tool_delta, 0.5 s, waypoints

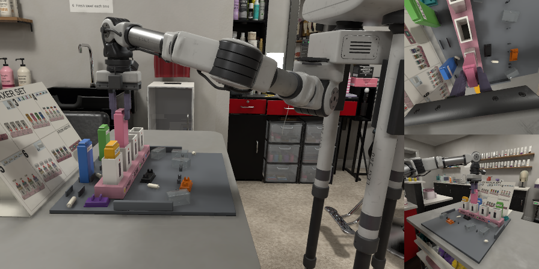R -223 180 848, 0 100 -1, 100 0 -3, 25. Base. Camera 379, 1 26 96, 100 -2 0

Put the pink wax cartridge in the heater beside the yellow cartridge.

R500500563500500500489 B500500500
